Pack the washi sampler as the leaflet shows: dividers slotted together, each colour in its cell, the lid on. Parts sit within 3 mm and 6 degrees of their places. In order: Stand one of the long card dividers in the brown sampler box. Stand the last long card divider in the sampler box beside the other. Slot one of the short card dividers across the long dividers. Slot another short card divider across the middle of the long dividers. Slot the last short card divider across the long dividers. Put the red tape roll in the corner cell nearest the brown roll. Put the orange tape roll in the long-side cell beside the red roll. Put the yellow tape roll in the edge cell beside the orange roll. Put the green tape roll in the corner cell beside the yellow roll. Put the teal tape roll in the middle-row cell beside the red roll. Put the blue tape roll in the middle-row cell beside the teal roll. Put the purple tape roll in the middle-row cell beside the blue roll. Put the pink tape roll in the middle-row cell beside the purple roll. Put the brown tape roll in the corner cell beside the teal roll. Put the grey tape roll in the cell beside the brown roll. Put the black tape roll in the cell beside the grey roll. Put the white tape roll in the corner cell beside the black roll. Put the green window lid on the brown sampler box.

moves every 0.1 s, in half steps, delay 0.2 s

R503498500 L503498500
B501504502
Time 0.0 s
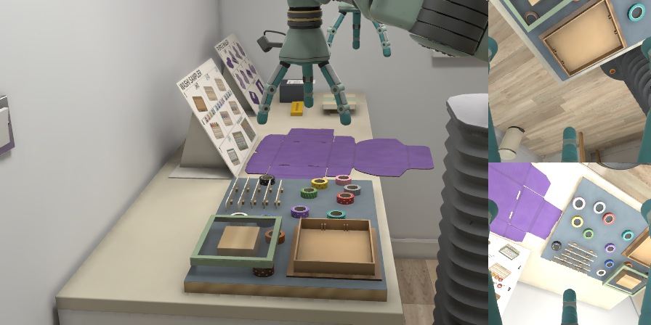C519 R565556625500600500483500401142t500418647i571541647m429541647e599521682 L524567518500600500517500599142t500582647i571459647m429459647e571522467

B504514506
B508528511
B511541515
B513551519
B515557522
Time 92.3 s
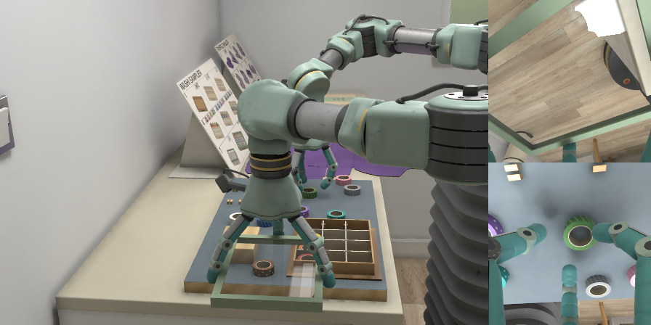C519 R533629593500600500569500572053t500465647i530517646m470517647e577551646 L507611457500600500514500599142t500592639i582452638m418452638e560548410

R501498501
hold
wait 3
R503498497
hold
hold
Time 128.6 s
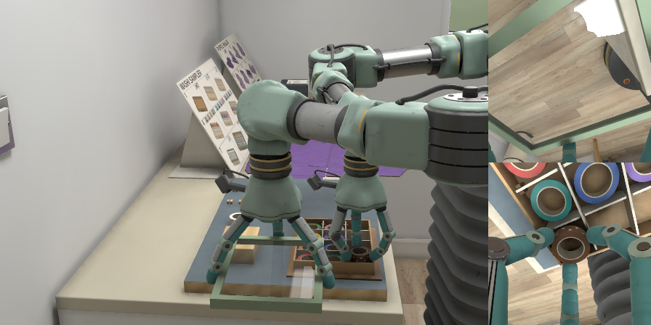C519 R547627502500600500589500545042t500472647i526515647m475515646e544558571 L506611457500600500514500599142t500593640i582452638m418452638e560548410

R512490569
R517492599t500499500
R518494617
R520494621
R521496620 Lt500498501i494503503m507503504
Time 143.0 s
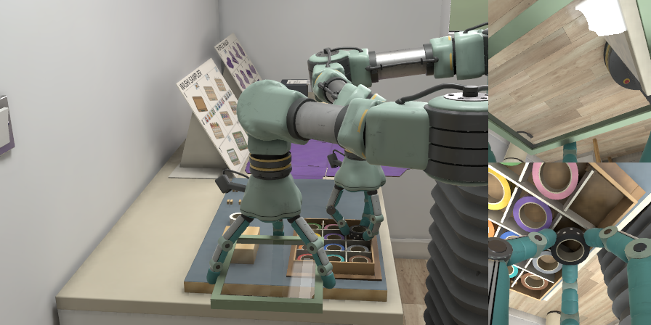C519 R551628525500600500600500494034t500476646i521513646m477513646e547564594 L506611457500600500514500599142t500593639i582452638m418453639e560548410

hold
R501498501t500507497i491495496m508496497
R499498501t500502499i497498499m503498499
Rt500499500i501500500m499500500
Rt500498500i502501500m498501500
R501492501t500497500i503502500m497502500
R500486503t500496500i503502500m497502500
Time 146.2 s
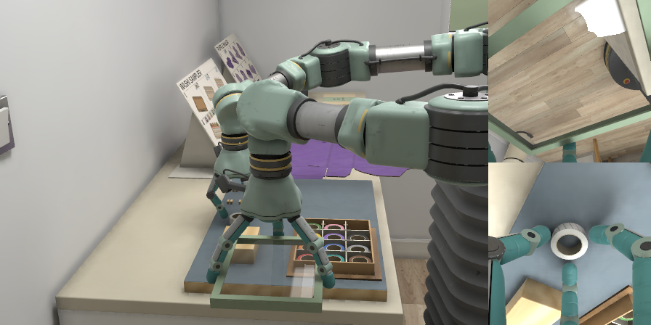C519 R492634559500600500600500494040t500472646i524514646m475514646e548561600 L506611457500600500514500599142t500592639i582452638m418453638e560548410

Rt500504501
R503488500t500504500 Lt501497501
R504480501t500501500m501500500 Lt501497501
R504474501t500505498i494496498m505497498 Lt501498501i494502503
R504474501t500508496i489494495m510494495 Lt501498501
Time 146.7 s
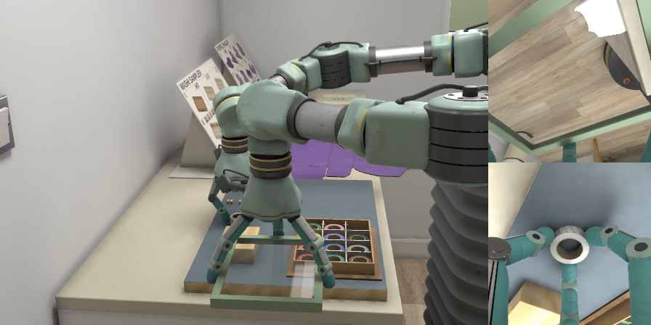C519 R492633558500600500600500494037t500474647i523513647m476513647e548561600 L506611457500600500514500599142t500592639i582452638m418453638e560548410

R517476497t500510496i488493494m512493495 Lt501498501
R534478491t500509497 Lt501497502
R566480477 Lt501497502
R594480465i490494496 Lt501498501
R615480458 Lt501498501
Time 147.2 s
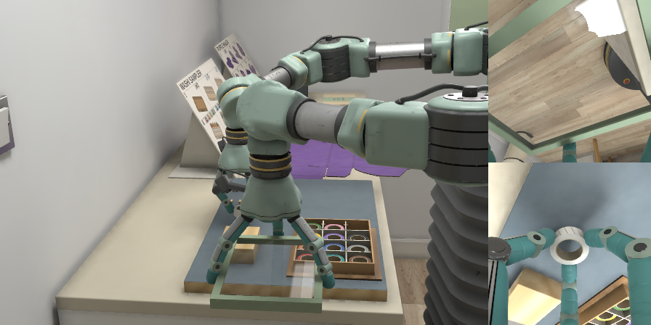C519 R497628557500600500600500494034t500475646i521512646m477512646e549557604 L506611457500600500514500599142t500592640i582452638m418453638e560548410

R621482457 Lt501498501
R621486457 Lt501498501
R619490456 Lt501498501
R621494455 Lt501498501
R621496455 Lt501498501
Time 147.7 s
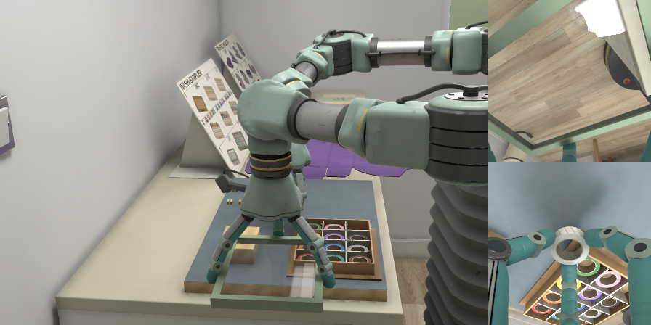C519 R523625547499600500600501494034t500475646i521513646m477512646e551556611 L507611457500600500514500599142t500593639i582452638m418453638e560548410

R619498456 Lt501498501
R615500458 Lt501498501
R591504465 Lt501498501
R563508477 Lt501498501
R532512489 Lt501498501
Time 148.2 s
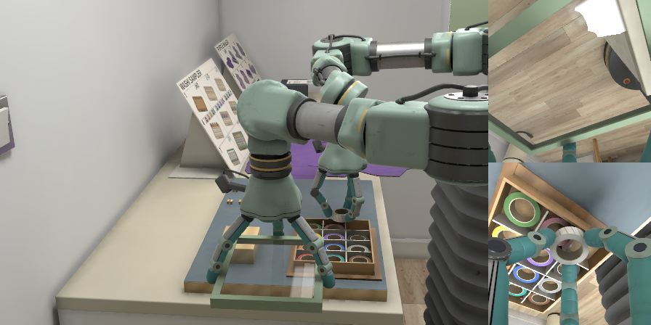C519 R549625538499600500600501494034t500475646i521513646m477513646e550559607 L507611457500600500514500599142t500593639i582452638m418453638e560548410

R513512498 Lt501498501
R504508501 Lt501498501
Lt501498501
Lt501498501
Lt501498501
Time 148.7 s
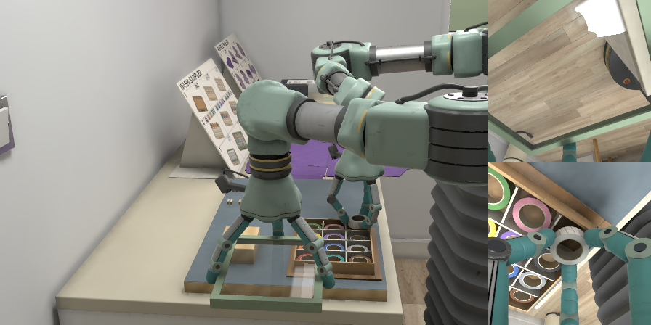C519 R552627536500600500600500494034t500475646i521513646m477512646e550561606 L506611457500600500514500599142t500593639i582452638m418453638e560548410

Lt501498501
Rt500506498i493495497m509496497 Lt501498501
R501500501t500502499i497498499m503499499 Lt501498501
Rt500499500i501500500m499500500 Lt501498501
R501500501t500498500i502501500m498501500 Lt501498501
Rt500497500i503502500m497501500 Lt501498501
R501492501t500496500i504502500m497502500 Lt501498501
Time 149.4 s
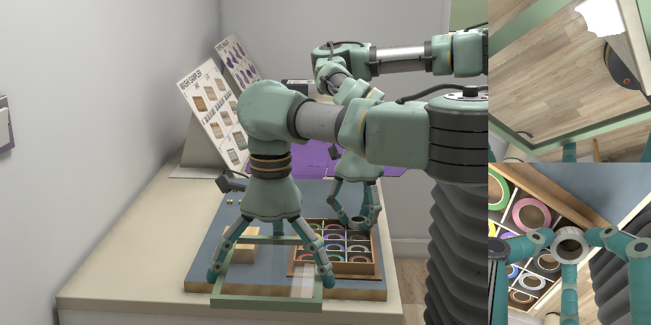C519 R552628536500600500600500494038t500473646i522513646m476513646e550562606 L506611457500600500514500599142t500593639i582452638m418453638e560548410

R502486504t500493500i506504500m495503500 L504496504t501498501
R499482516 L509500514t501498501
R497482535i504502500 L516504532t501498501
R490482568 L530510564t501498501
R484482598 L542516592t501498501
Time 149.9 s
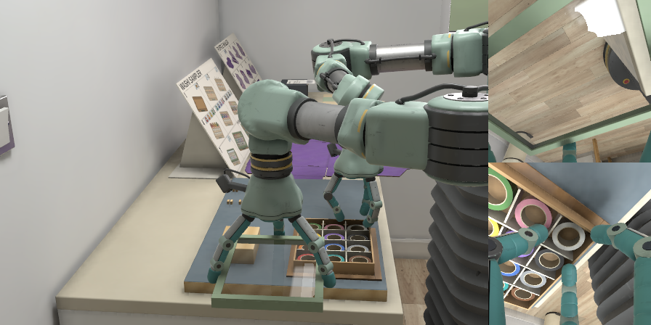C519 R552626538500600500600500494052t500466646i529517646m471516646e550560608 L507611459500600500514500599142t500593639i582452638m418453638e559549411

R482482618 L549520611t501498501
R482484624 L554522615500502500500t501498501
R480486622 L552522613t501498501
R479488621 L552522610t501498501
R479490621 L552522610t501498501
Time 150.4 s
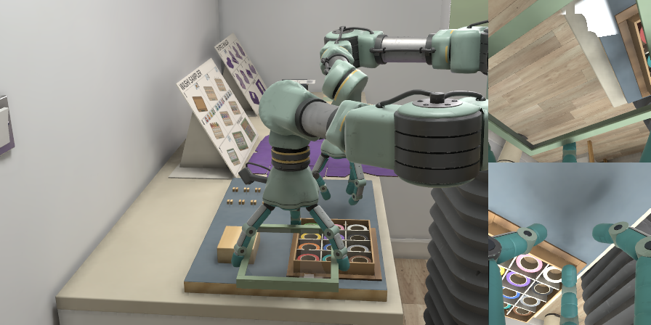C519 R547622563500600499600500494053t500466646i530517646m470517646e563555631 L517616482500600499515501599142t500593639i582452638m418453638e552553421

R480490616 L552522610t501498501
R485494591 L554522612t501498501
R492498561 L552522610t501498501e471534594
R496500530 L552522610t501498501e476536598
L549522605t501498501e481536598
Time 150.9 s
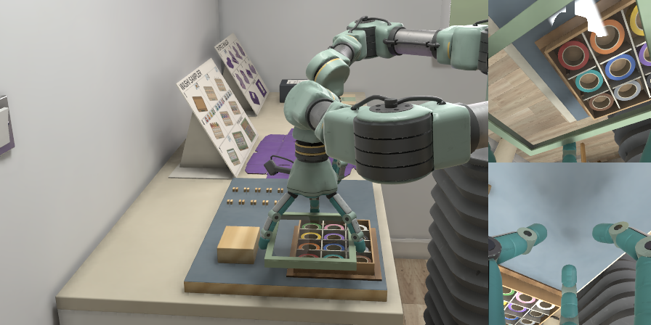C519 R542621586500600499600500494053t500466646i530517646m470517646e577552646 L528622508500600499515501599142t500593639i582452638m418453638e544558439

L540516582t501498501
L528510554t501498501
L516504526t501498501
Lt501498501
Lt501498501
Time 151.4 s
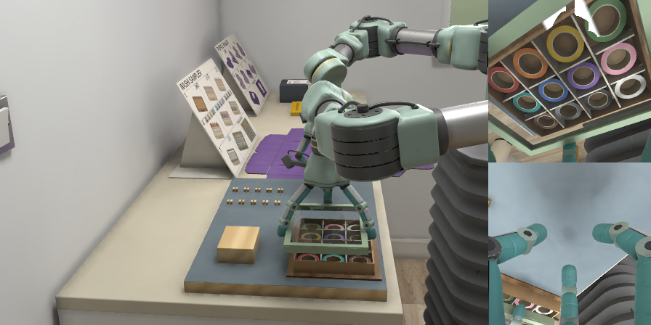C519 R542621588500600500600500494053t500466646i530517646m470517646e578552647 L536626525500600499515501599142t500593639i582452638m418453638e541563455

Lt501498501
Lt501498501
Lt501498501
Lt501498501
R503496497 L501498496t501498501
R503496494 L501498493t501498501
Lt501498501
Lt501498501
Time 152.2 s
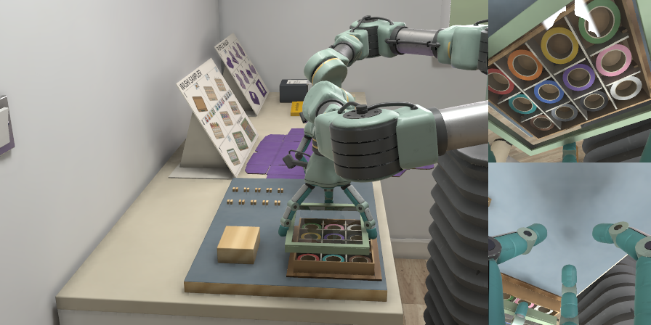C519 R542621588500600500600500494053t500466646i530517646m470517646e578552647 L536626525500600500515500599142t500593639i582452638m418453638e541563455

Lt501498501
Lt501498501
Lt501498501
L507502498496500499500t501498501
L513508498493502496500t501498501
L517514497493502493500t501498501
L514514497494500494500t501498501
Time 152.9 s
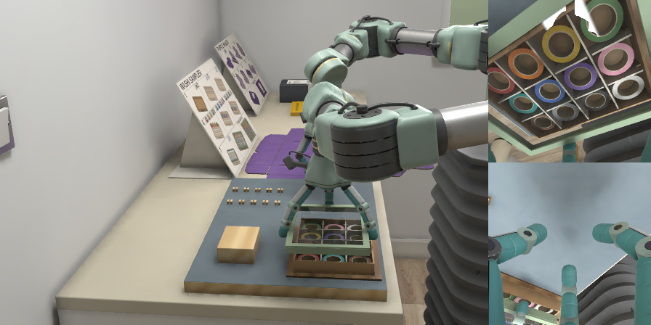C519 R542621587500600500600500494053t500466646i530517646m470517646e578552647 L536626525501600498515502599142t500593639i582452638m418453638e541563455

L511510494t501498501
L510504493499500499500t501498501
L508502491t501498501
L507506493501500501500t501498501
L504510496503500503500t501498501
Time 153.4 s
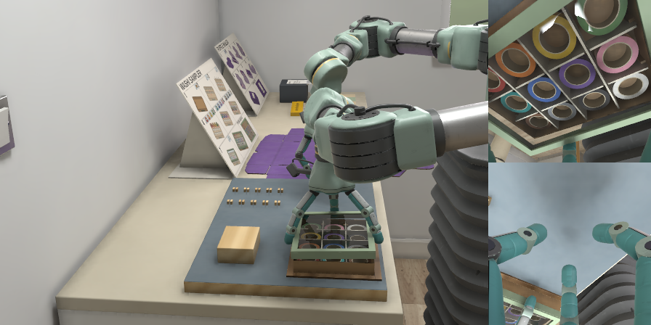C519 R542621587500600500600500494053t500466646i530517646m470517646e578552647 L539629524504600495515504599142t500593639i582452638m418453638e541565457

L503512497504500504500t502498501m506503503
L503512497506500506500t502498501i493503504
L501512499t502498501
L501510499504500504500t502498501
Lt502498501
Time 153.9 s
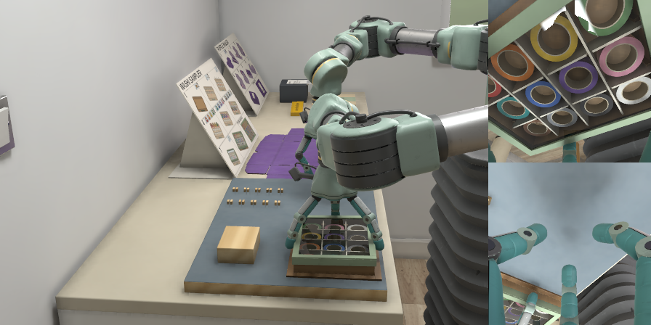C519 R542621587500600500600500494053t500466646i530517646m470517646e578552647 L539632524501600498515502599142t500593639i583453638m418453638e542567455

Lt501498501
Lt501498501
Lt501498501
Lt501498501
Lt501499501i497501502m503501502
L501496499t500499500i500500501m500500501
Lt500501499i501499499m499499499
Lt500503498i502499498m498499498
L503490497t500505497i503498497m497498497
L503480497t500509494i507496495m492495495
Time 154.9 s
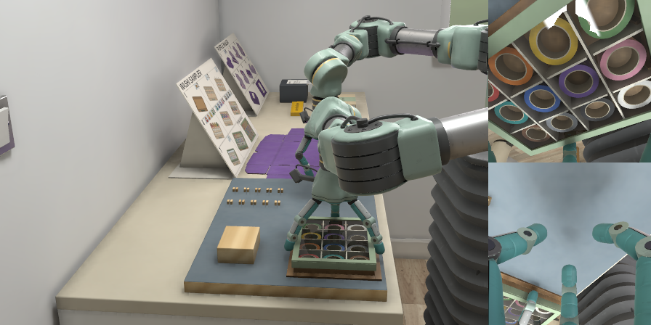C519 R542621587500600500600500494053t500466646i530517646m470517646e578552647 L539633524500600499515501599142t500594638i584452637m416452637e542568454

L503466497t500508494m494496496
L501454499t500506495
L500452492i502499498m499499499
L499462477
L498468456
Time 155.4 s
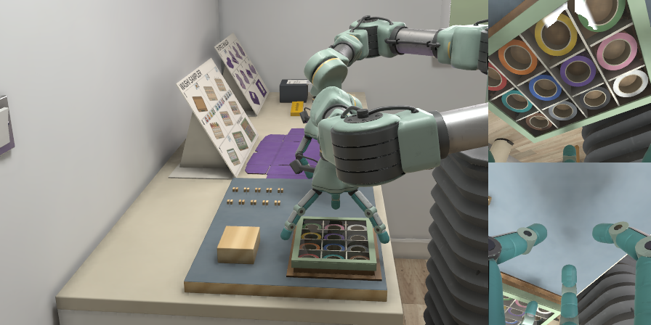C519 R542621587500600500600500494053t500466646i530517646m470517646e578552647 L539626524500600499515501599142t500604631i591448632m409448632e541563454

L497466431
L494458414
L493456405
L493454405e527474407
L492454407501498499500
